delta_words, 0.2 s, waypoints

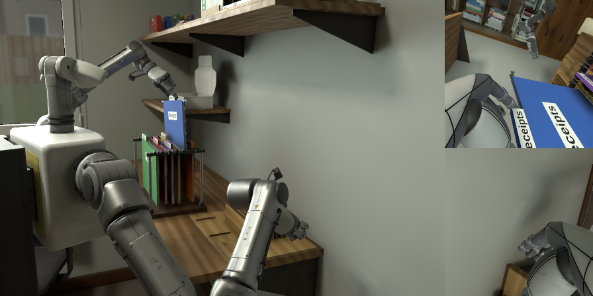R 204 406 1003, 31 18 94, 61 71 -33, 104, tips 9 -10 133, 25 112 135, 7 113 135, -11 113 131. L -221 136 1648, 57 81 15, -44 15 88, 54, tips 11 -3 134, 16 -97 136, 7 -48 67, -11 -47 60. Base. Camera 619, 0 22 98, 100 -2 0

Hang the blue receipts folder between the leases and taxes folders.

R right 0i500500500r500500500 L right 4 down 41 near 12 tipaway 2 tipleft 1 close 15t501470498i502529498m500500500r500501500 B500500500
